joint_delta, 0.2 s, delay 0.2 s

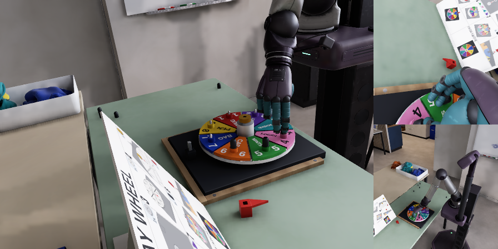R joints -50 33 -17 130 139 24 -147, 363 265 95, 0 0 -100, 65 76 0, 24, tips 15 28 123, 24 67 125, 7 67 125, -10 40 66, -21 39 59. Torso joints 720. Base. Camera 758 813 448, -25 -86 -45, -93 34 -12

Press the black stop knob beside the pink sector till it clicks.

R502475499503470485523505t499495502i500501500m500500500r500500500l500500500 B500500500
